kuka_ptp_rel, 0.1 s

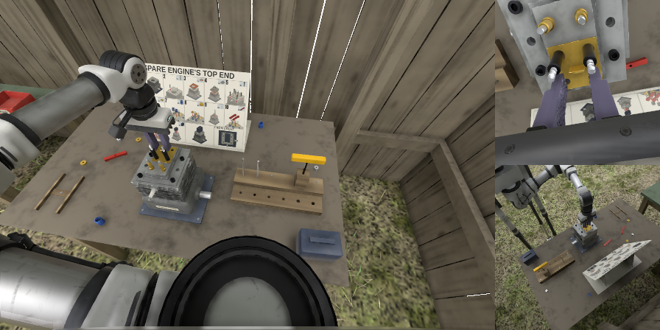R joints -86 105 91 109 76 84 -13, 644 243 234, 0 0 -100, 16 99 0, 25. Torso joints 661. Base. Head 0 54. Camera 243 0 693, 59 0 -81, 0 -100 0

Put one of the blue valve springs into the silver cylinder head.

PTP_REL {A1 -0.09, A2 0.64, A3 -0.92, A4 -1.12, A5 -0.94, A6 0.96, A7 0.70}
